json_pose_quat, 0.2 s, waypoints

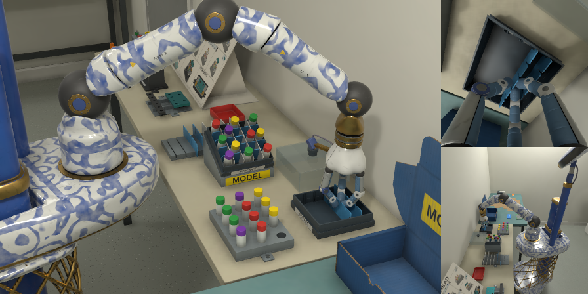R 471 -390 42, -3 4 -100, 95 -31 -4, 7, tips 0 -12 147, 9 6 146, -9 6 146. Base. Camera -450 -1193 818, 52 71 -47, 80 -60 -2
{"arm": {"position": [0.471, -0.390, 0.042], "rotation": [0.023, -0.809, -0.588, 0.000], "gripper": 0.007, "thumb": [0.000, -0.012, 0.147], "index": [0.009, 0.006, 0.146], "middle": [-0.009, 0.006, 0.146]}, "base": [0.000, 0.000, 0.000]}

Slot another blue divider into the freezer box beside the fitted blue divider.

{"arm": {"gripper": 0.016, "thumb": [0.000, -0.017, 0.146], "index": [0.014, 0.008, 0.146], "middle": [-0.012, 0.008, 0.146]}}
